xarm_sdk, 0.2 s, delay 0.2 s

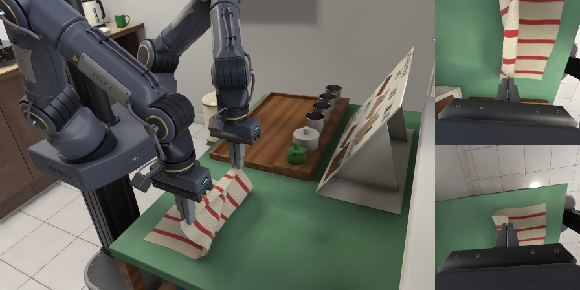R 511 -237 104, 0 0 -100, -100 -4 0, 2. L 501 -29 105, 0 -1 -100, -100 -4 0, 4. Base. Camera 889 -600 571, -53 68 -51, 82 56 -10
right.set_servo_cartesian([511.4, -236.6, 103.9, 179.7, 0.2, -87.6])
right.set_gripper_position(19)
left.set_servo_cartesian([501.4, -29.0, 104.8, 179.8, -0.3, -87.6])
left.set_gripper_position(28)
base.move(0.0, 0.0, 0.0)

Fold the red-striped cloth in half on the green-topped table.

right.set_servo_cartesian([442.8, -238.4, 65.9, 179.7, 0.2, -88.0])
right.set_gripper_position(3)
left.set_servo_cartesian([434.4, -29.4, 67.2, 179.7, 0.2, -88.1])
left.set_gripper_position(39)
base.move(0.2, -0.1, 0.0)
